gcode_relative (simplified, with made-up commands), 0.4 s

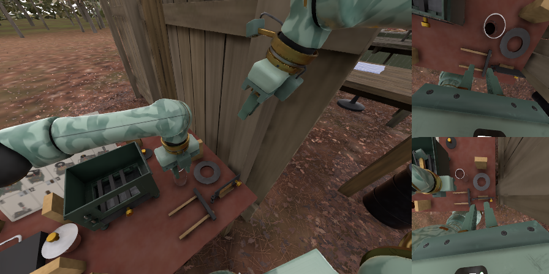R 407 -200 420, 30 16 -94, 48 -88 0, 18. L 428 -24 216, 0 1 -100, 31 -95 -1, 28. Base. Head -17 43. Camera 170 -25 598, 70 -22 -68, -30 -96 0

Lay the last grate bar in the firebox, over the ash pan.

T1 G91 G1 X0.4 Y-0.4 Z0.5
T2 G91 G1 X-18.9 Y-44.6 Z-73.5
